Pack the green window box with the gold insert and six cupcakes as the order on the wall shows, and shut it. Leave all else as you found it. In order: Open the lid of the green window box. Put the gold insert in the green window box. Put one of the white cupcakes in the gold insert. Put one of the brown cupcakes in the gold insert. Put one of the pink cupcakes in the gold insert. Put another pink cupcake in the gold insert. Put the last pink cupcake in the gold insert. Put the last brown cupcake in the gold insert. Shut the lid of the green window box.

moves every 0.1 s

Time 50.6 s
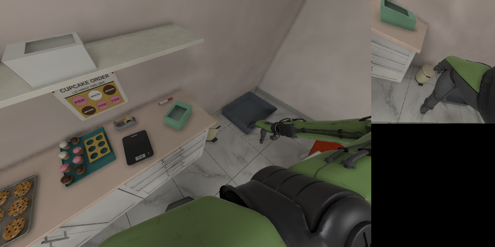C554 R608664350500600500466500594096t515488623i521606624m504606625r487607622e618560282

hold
Rm500498500
Ri498500500m500481499r500489501
Ri496500500m500456485r500458494
Ri495500500m502444462r502436467
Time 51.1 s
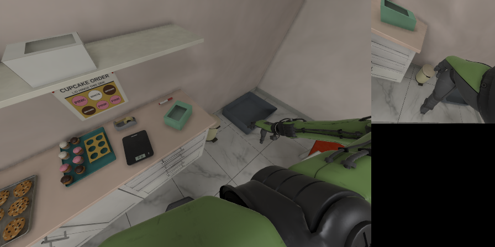C554 R608664350500600500466500594087t515488623i518605624m504574618r487579621e618560282

Rm502457456r503448447
Ri498500500m502481468r502476456
Rm501495486r501496478
Rm500499493r500499493
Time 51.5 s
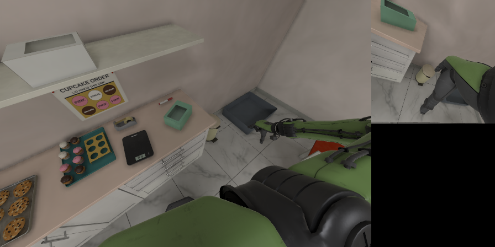C554 R608664350500600500466500594072t515488623i516605624m506544579r490540571e618560282

Rt500501500i499499500m500500495r500500495
R498501501501501499500t500509501i499491501
R496502501504502499500t500512501i500489501
R491503503507503498500t500514500i500485497
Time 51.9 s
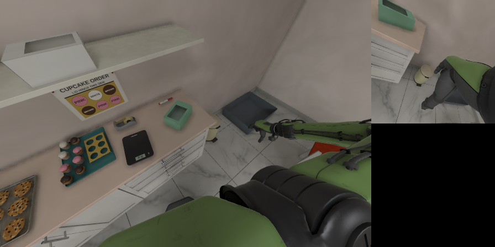C554 R607665350501600504468497595057t515497624i515595625m506544574r490540567e619561280

R486504504510506496500t500512494i500487491
R479504506512508495500t500509494i500492493
R473503507512509495500t500505494i500497495
R469501507510508496500t500502496i500501500
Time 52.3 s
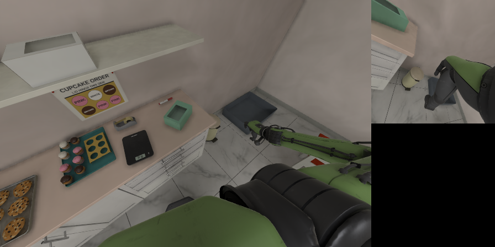C554 R598666354510598519479483596040t515509618i515584617m506544574r490540567e620574270

R469499506508507497500t500504499i500496499m500500499r500500499
R469496506506507497500t499500498i500500499m501500500
R470495506504506498500m501500500
R471493505503506499500m500500501
